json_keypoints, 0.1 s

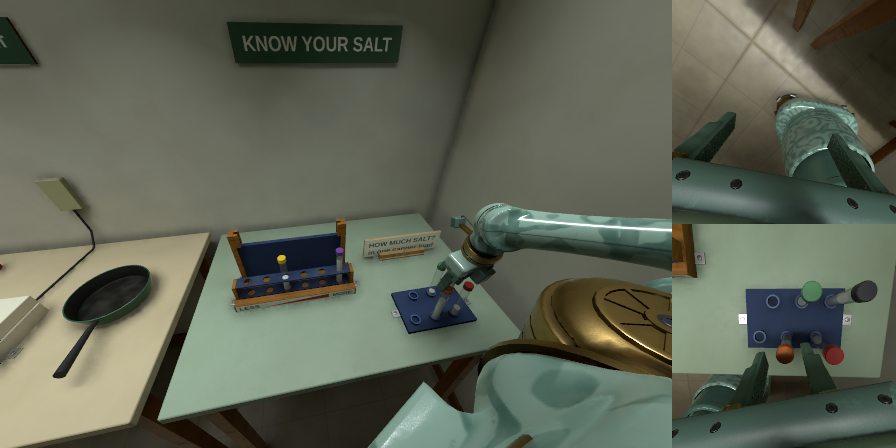R 235 -496 967, 19 -5 -98, -24 -97 0, 40. L 278 239 761, 0 0 -100, 0 -100 0, 110. Base. Head -38 37. Camera 125 -53 1416, 63 -49 -60, -61 -79 0
{"right": {"points": [212.1, -490.0, 1084.5, 242.4, -466.9, 966.8, 227.8, -524.9, 966.9]}, "left": {"points": [277.9, 239.4, 881.2, 277.9, 174.4, 761.3, 277.9, 304.4, 761.2]}, "base": [0.0, 0.0, 0.000], "head": [-0.656, 0.643]}

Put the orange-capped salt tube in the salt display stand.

{"right": {"points": [212.3, -490.2, 1059.7, 242.3, -467.0, 942.0, 227.8, -525.0, 942.1]}, "left": {"points": [277.9, 239.4, 881.4, 277.9, 174.4, 761.4, 277.9, 304.4, 761.4]}, "base": [0.0, -0.1, 0.000], "head": [-0.655, 0.644]}
